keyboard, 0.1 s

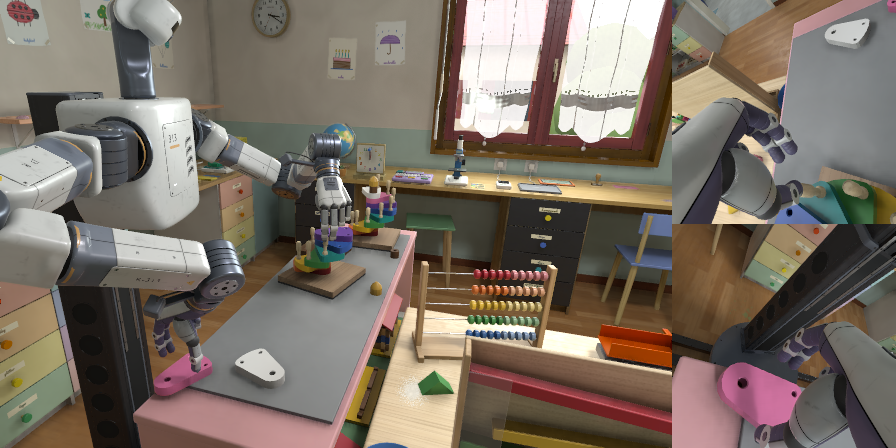R -273 468 635, 0 100 0, -82 0 57, 67, tips 15 6 124, 24 88 126, 7 88 126, -10 40 66, -21 39 59. L -18 347 959, 1 100 1, -22 -1 98, 24, tips 13 -26 124, 24 -65 125, 6 -65 125, -10 -41 66, -22 -39 60. Base. Camera 1322, 0 32 95, 100 -1 0

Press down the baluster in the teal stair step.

L> r10 z3
